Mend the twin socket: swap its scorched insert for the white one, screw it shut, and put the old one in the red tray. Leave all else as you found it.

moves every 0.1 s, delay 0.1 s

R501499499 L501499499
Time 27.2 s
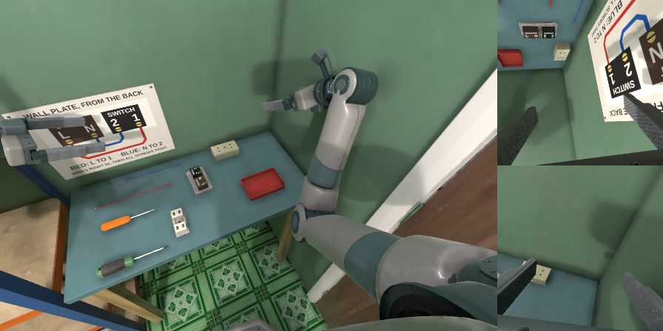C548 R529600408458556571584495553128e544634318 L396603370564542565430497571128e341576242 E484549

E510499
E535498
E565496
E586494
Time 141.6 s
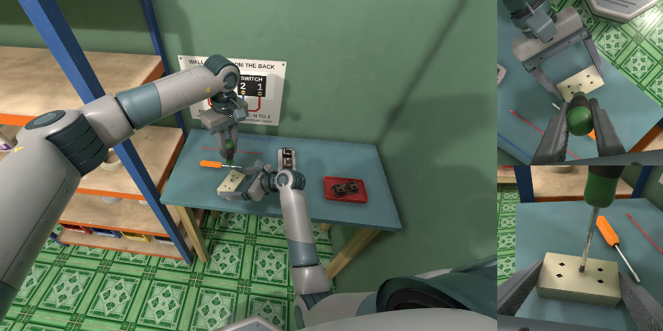C549 R484674378429558540549500587109e543656269 L486633378500600500412500452029e422568321 E483549

L501501499500570500500
L501501498500570500500
L501501498500569500500
L501501498500569500500
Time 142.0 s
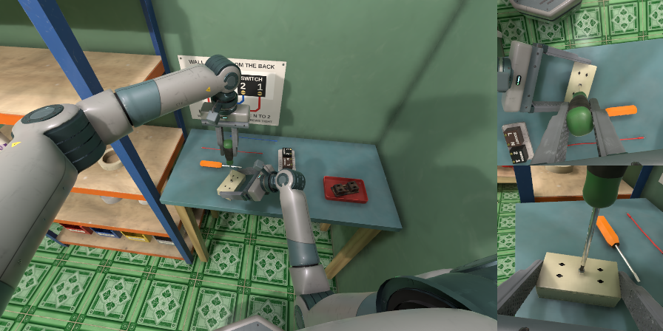C549 R484674378429558540549500587109e543656269 L486633378499600500404499530029e422565322 E483549

L501501498500569499500
L500501497500570499500
L500501497500570500500
L500501497500570500500
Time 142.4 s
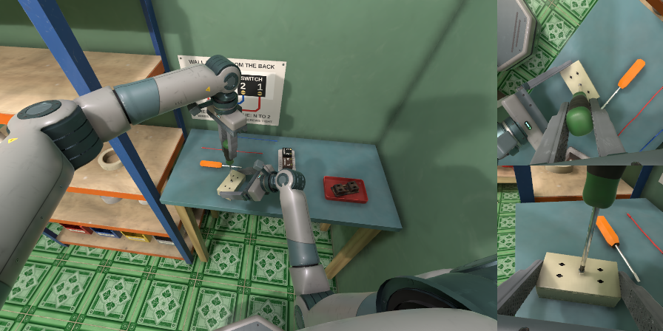C549 R484674378429558540549500587109e543656269 L486634378500600501455499589029e422563322 E483549

L500501498500569500500
L500501498499569500500
L499501498499569500500
L499501497500569500500
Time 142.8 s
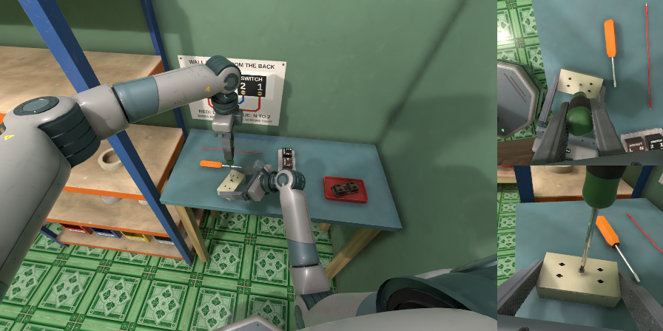C549 R484674378429558540549500587109e543656269 L486634377500600500532500595029e422562322 E483549

L499501497500569500500
L499501498500569500500
L499501498499570500500
L499501499499565500500
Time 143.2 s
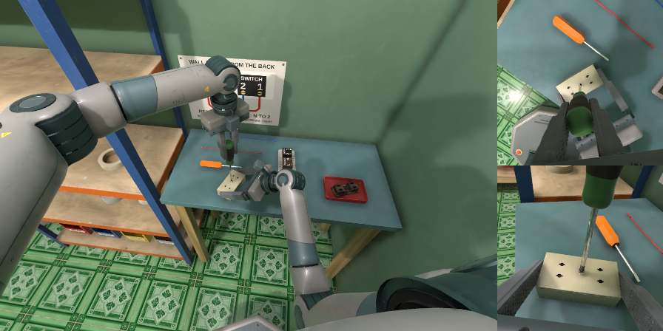C549 R484674378429558540549500587109e543656269 L486634377500600500590500544029e421561322 E483549

L499499498500544500500
L499496498500519500500
L499492498500503500500
L499489499500495500500
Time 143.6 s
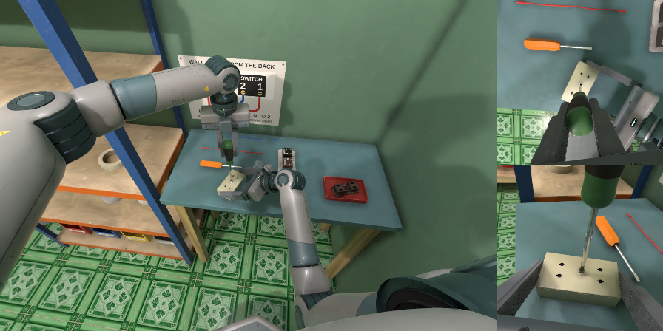C549 R484674378429558540549500587109e543656269 L486632377500600500600500510029e421560322 E483549

L500490499500477500500
L501494499500457500500
L501497499500441500500
L501498499500435499500e502508500
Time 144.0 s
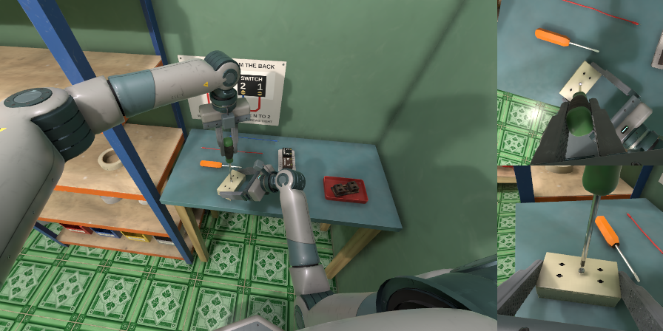C549 R484674378429558540549500587109e543656269 L486631377500600500588500547029e421559322 E483549

L500498499500433499500
L500499499500433499500
L500499499500433500500
L501499500500432500500
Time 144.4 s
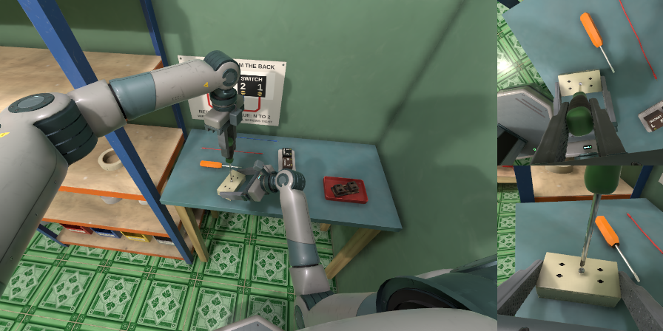C549 R485674378429558540549500587109e543656269 L486631377500600500531500595029e421561322 E483549

L501499500500432500500
L500499500500432500500
L499499500500432500500
L499499500500432500500
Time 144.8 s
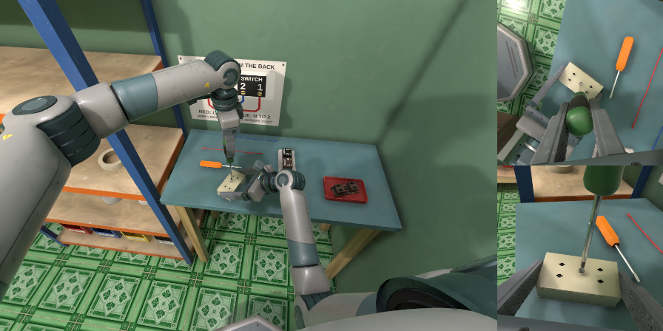C549 R484674378429558540549500587109e543656269 L486631377500600500454500589029e422562322 E483549

L499499500500432500500
L499499499500433500500
L499499499500433500500
L499499499500432500500
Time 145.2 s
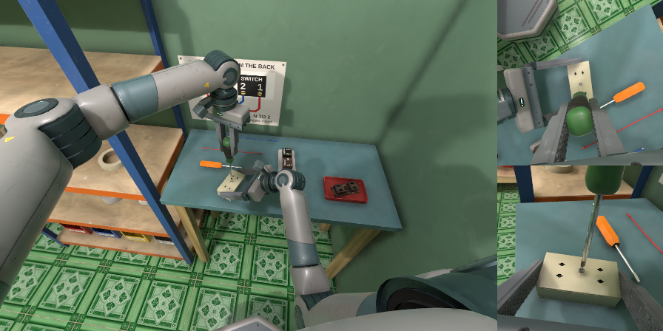C549 R484674378429558540549500587109e543656269 L486631378500600500402500521029e422563322 E483549

L499499499500432500500
L499499499500432500500
L498498499500432500500
L498498499500432500500
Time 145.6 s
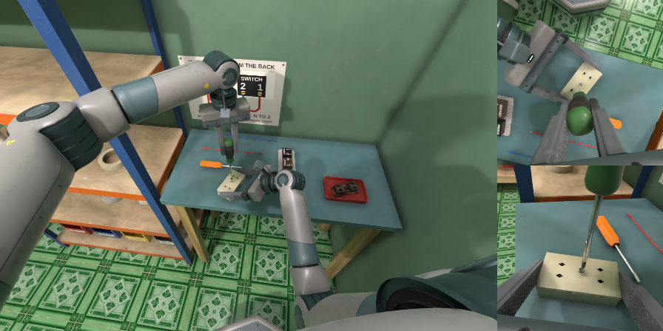C549 R484674378429558540549500587109e543656269 L486631378501600500411500454029e422565322 E483549

L498499498500432501500
L499499498500432501500
L500499498500432500500
L500499498500436500500e502512498
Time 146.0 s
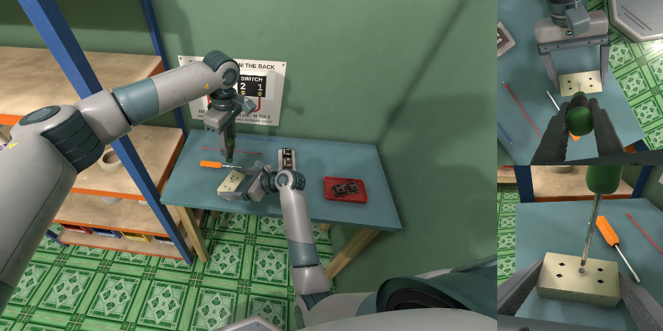C549 R484674378429558540549500587109e543656269 L486631378500600500470500405029e422567321 E483549

L499499498500454500500
hold
L500498499500491500500
hold
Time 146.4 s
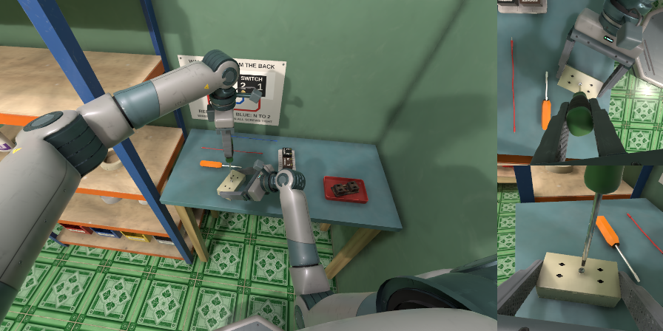C549 R484674378429558540549500587109e543656269 L485631378500600500509500400029e422569321 E483549

hold
hold
L499503498
L499506498
L499509498
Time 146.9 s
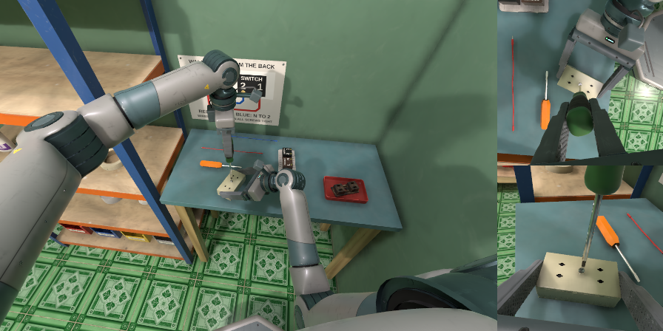C549 R484674378429558540549500587109e543656269 L485632377500600500510500400029e422569321 E483549

L499509498500504500500
L499506499500522500500
L500503499500543500500
L500502499500559500500
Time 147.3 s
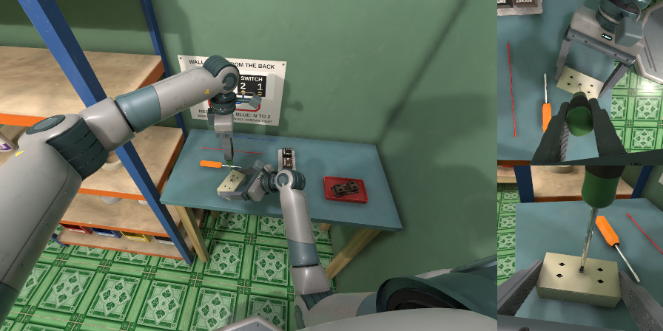C549 R484674378429558540549500587109e543656269 L485634378500600500481500402029e422570321 E483549

L500502499500566500500
L500502499500569500500
L500502499500570500500
L501502499500570500500
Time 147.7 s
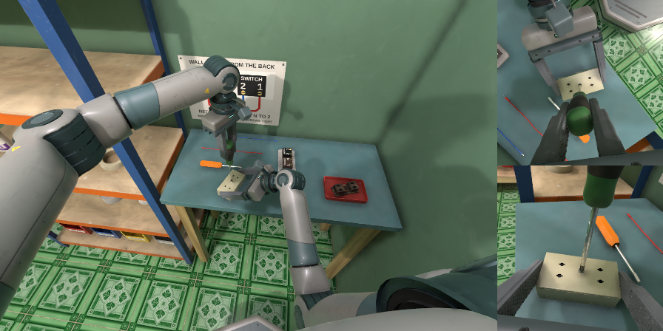C549 R484674378429558540549500587109e543656269 L485634378500600501417500444029e422567321 E483549

L501502499500569500500
L501502499500569500500
L501502498499569500500
L501502498499570500500
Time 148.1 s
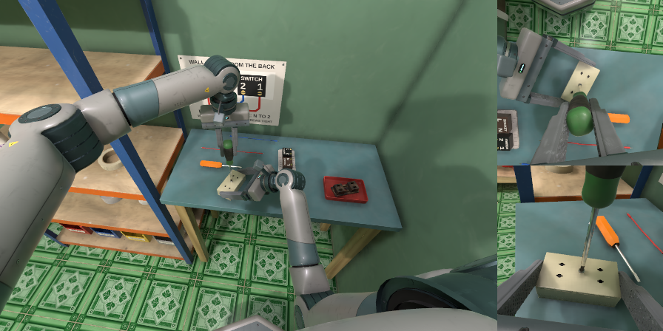C549 R484674378429558540549500587109e543656269 L486634378500600500402500520029e422565322 E483549

L501502497500570500500
L500502497500570500500
L500502497500569500500
L500502498499569500500
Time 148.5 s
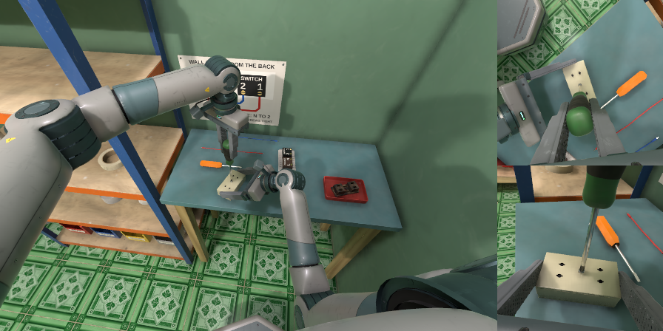C549 R484674378429558540549500587109e543656269 L486634378500600501446499584029e421563322 E483549

L500502498499569500500
L500502497499570500500
L499502497500570500500
L499502497500570500500
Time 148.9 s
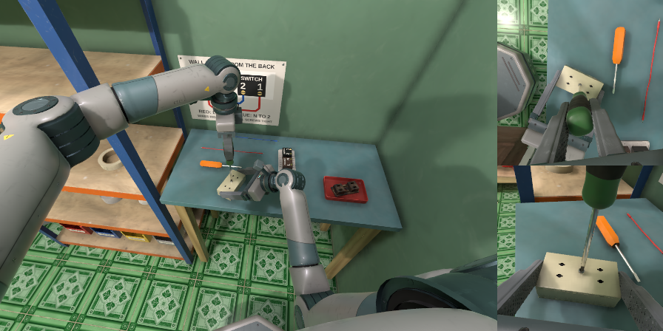C549 R484674378429558540549500587109e543656269 L486634377500600501522499597029e421562322 E483549

L499502498500569500500
L499502498500569501500
L499502498500569501500
L499502498500569501500
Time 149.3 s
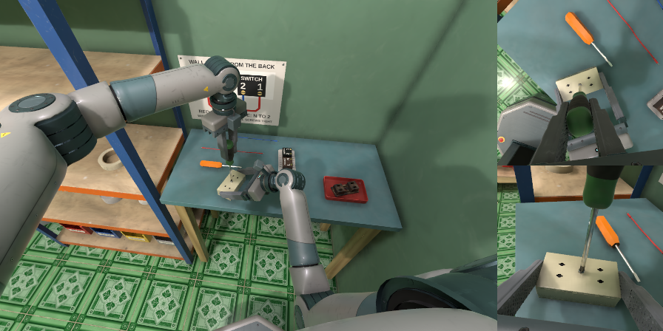C549 R484674378429558540549500587109e543656269 L486634377500600501580499561029e421560322 E483549

L498501498500565500500
L498499499500544500500
L499497499500519500500
L499493499
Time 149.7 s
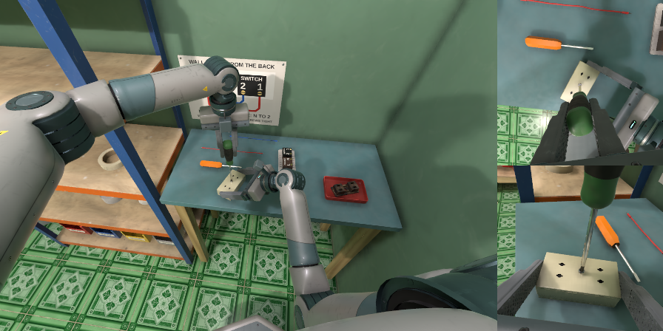C549 R484674378429558540549500587109e543656269 L486634377501600500600499509029e420560322 E483549

L500489498500495500500
L500489498500477500500
L500493498500457500500
L501497499499442500500
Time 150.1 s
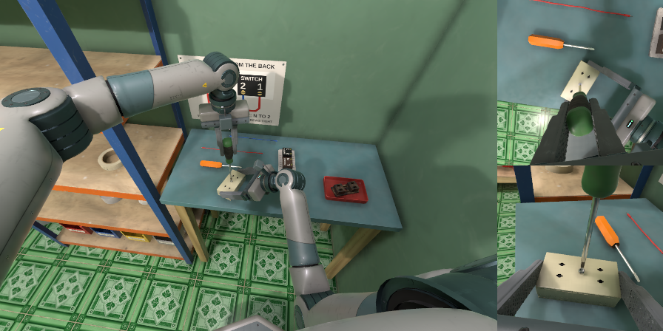C549 R484674378429558540549500587109e543656269 L486631377500600500595500530029e420558322 E483549

L501499499500435500500
L501499500500433500500
L500499500500432500500
L500499500500432500500
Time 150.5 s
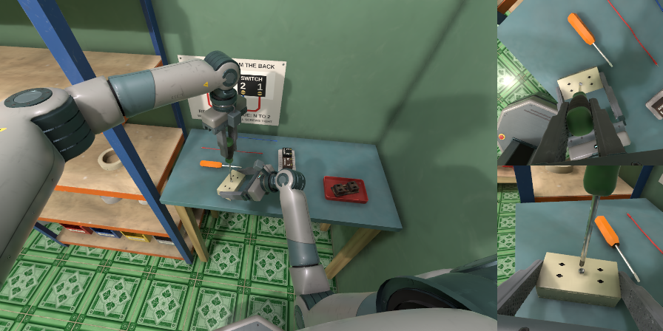C549 R484674378429558540549500587109e543656269 L486631377500600500548500588029e421559322 E483549

L500499500500432500500e503507500
L500499499500433500500
L500499499500433500500
L500499499501433500500
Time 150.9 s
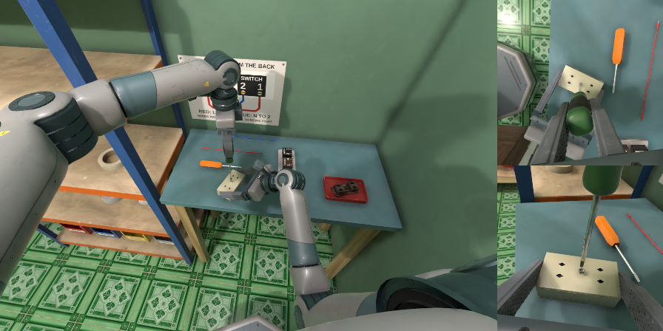C549 R484674378429558540549500587109e543656269 L486631377500600500463500593029e422560322 E483549

L500499500501432500500
L499499500500432500500
L499499500500432500500
L499498499500432500500
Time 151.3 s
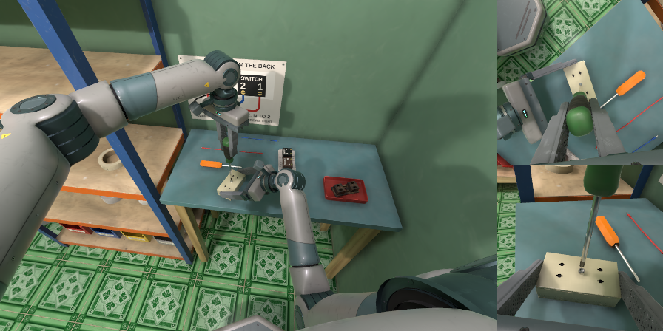C549 R484674378429558540549500587109e543656269 L486631378500600500408500540029e422562322 E483549

L499498499500432500500
L498499499500432500500
L498499499500432500500
L499499498500432500500
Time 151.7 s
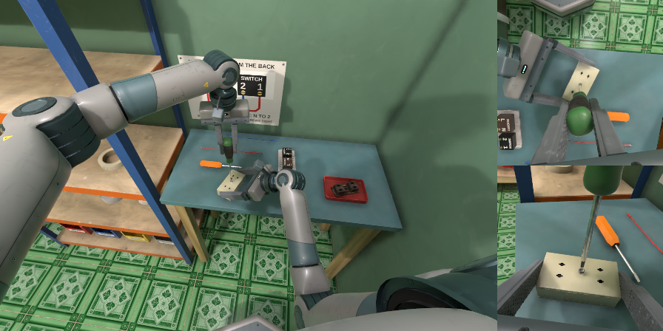C549 R484674378429558540549500587109e543656269 L486631378500600500407500463029e421563322 E483549

L499499498500432500500
L499499498500432500500
L499499498500432500500e503510500
L499499498500433500500
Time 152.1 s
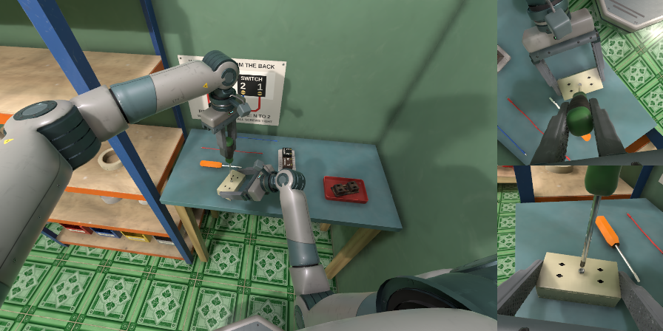C549 R484674378429558540549500587109e543656269 L485631378500600500452500412029e421565321 E483549

L499499498500436500500
L499499499500454500500
hold
L500499498500491500500
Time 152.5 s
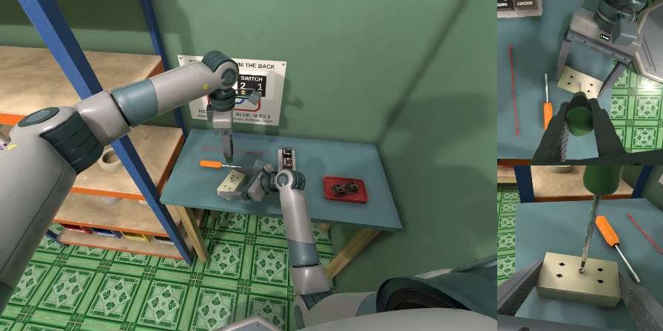C549 R484674378429558540549500587109e543656269 L485631377500600500508500400029e421567321 E483549

hold
hold
hold
L499502499
L499505499
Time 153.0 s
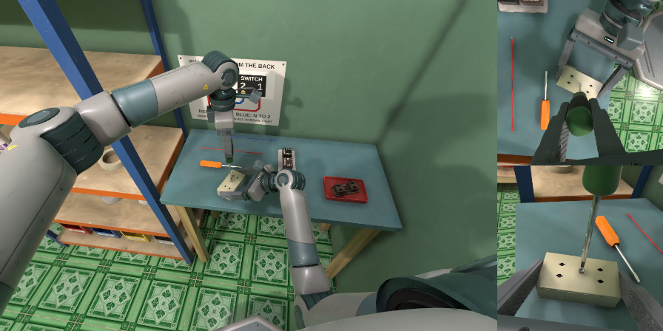C549 R484674378429558540549500587109e543656269 L485631377500600500510500400029e421567321 E483549

L500508499
L500508500500503500500
L500505500500522500500
L500503499500543500500
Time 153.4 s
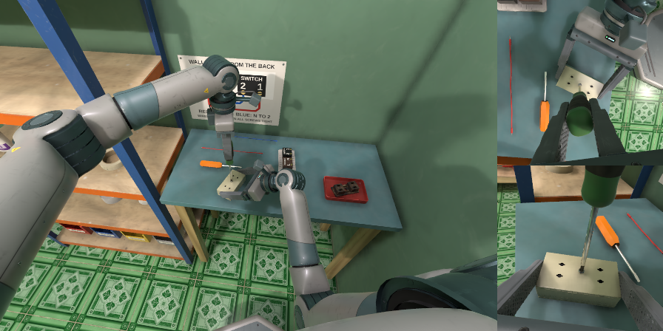C549 R484674378429558540549500587109e543656269 L485634377500600500504500400029e422568321 E483549

L500501499500560500500
L500501499500567500500
L500501499500569500500
L501501499500569500500
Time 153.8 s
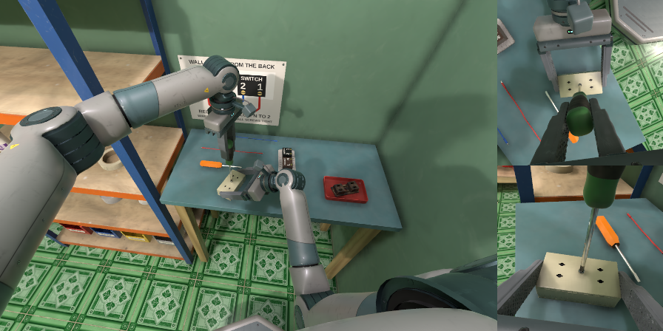C549 R484674378429558540549500587109e543656269 L485634378500600500437500422029e421566321 E483549

L501501499500569500500
L501501499500569500500
L501501498500570500500
L501501498500570500500
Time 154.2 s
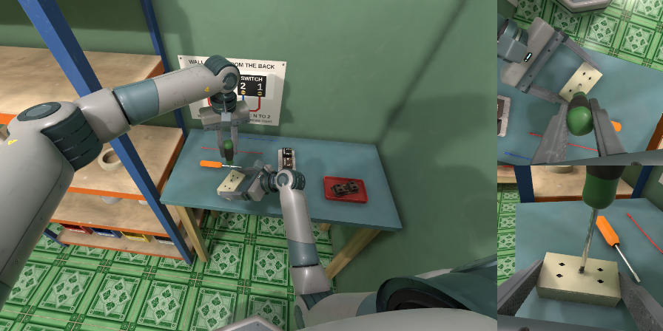C549 R484674378429558540549500587109e543656269 L486634378500600500400500500029e422564322 E483549

L501501498500570500500
L500501498500569500500
L500501498500569500500
L500501498500569500500
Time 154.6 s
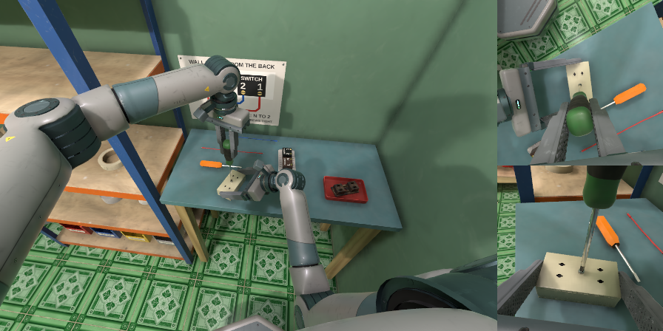C549 R484674378429558540549500587109e543656269 L486634378500600500430500571029e421563322 E483549

L500501498500570500500
L500501498500570500500
L500501497500570500500
L500501497500569501500
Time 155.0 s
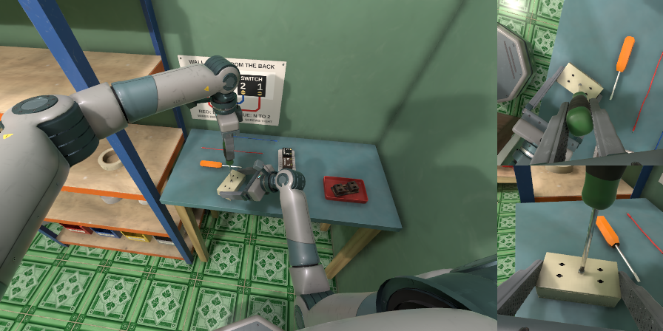C549 R484674378429558540549500587109e543656269 L486634378500600500502500600029e421561322 E483549

L500501497500569501500
L499501498500570500500
L499501498500570500500
L498501498500570500500
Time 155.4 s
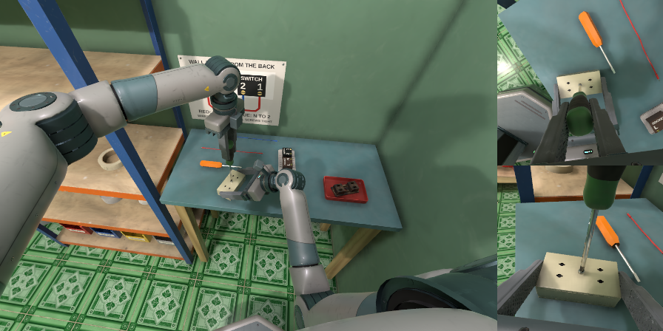C549 R484674378429558540549500587109e543656269 L486634377500600500566500575029e421560322 E483549

L499501498500569500500
L499501498500565500500
L499499499500543501500
L500496499500519500500
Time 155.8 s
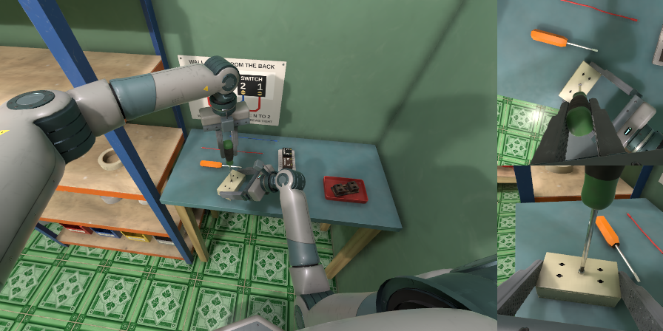C549 R484674378429558540549500587109e543656269 L486634377500600500599500513029e421559322 E483549

L500492499
L500489499500495500500
L500490498500478500500
L500494498500457500500
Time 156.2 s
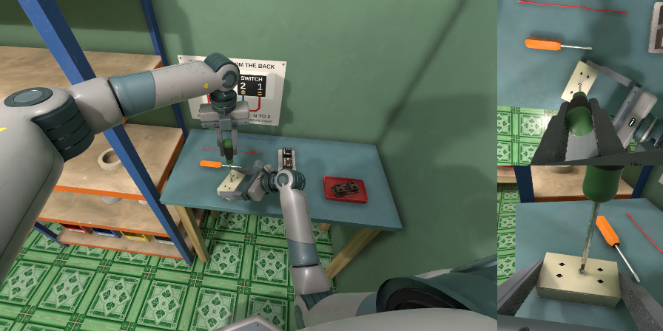C549 R484674378429558540549500587109e543656269 L486631377500600500599500516029e421558322 E483549

L500497499500441500500
L500498499500435500500
L500499500500433500500
L500499499500433500500
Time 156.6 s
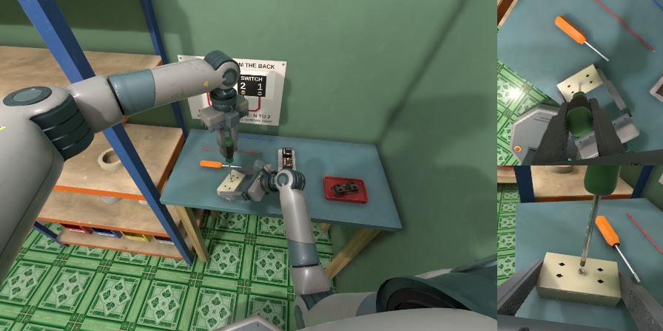C549 R484674378429558540549500587109e543656269 L486631377500600500564500576029e421558322 E483549

L500499500500432500500
L500499500500432500500
L500499500500432500500
L500499499500433500500
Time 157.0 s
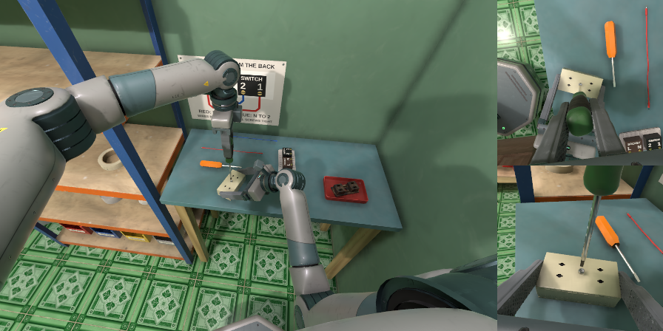C549 R484674378429558540549500587109e543656269 L486631378500600500482500598029e422559322 E483549

L500499499500433500500e502507500
L500498499500432500500
L499499499500432500500
L499499499500432500500
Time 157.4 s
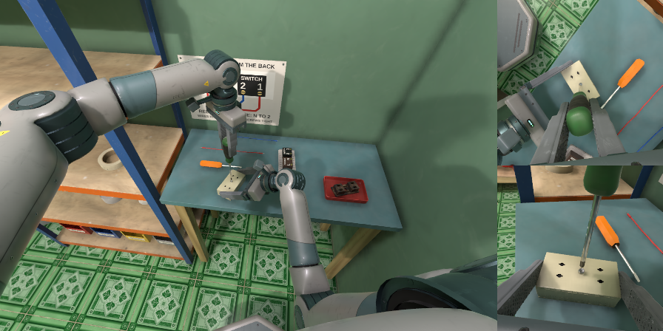C549 R484674378429558540549500587109e543656269 L486631378500600500424500565029e422560322 E483549

L499499499500432500500
L499499499500432500500
L499499499500432501500
L499499499500432501500
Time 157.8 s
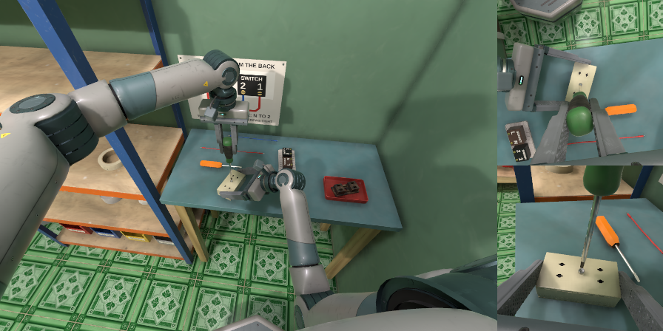C549 R484674378429558540549500587109e543656269 L486631378500600500400500492029e421561322 E483549

L499499499500432501500
L499499499500433500500
L499499498500433500500
L499498498500432500500
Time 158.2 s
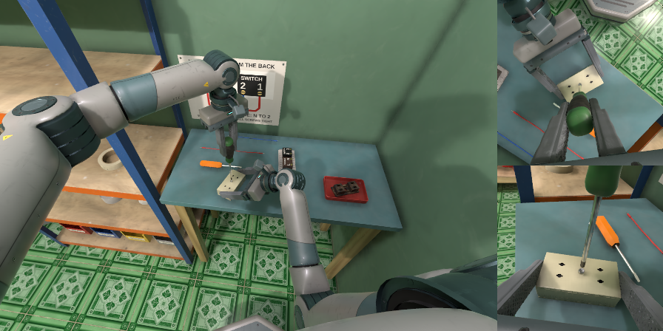C549 R484674378429558540549500587109e543656269 L485631378500600500435500424029e421562322 E483549

L499498498500432500500
L499499498500436500500
L499499498500454500500
hold
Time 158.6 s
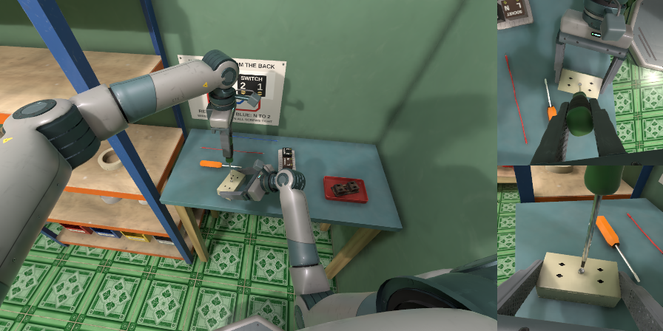C549 R484674378429558540549500587109e543656269 L485631377500600500502500400029e421564322 E483549

L499499499500491500500
hold
L500499499500499500500
hold
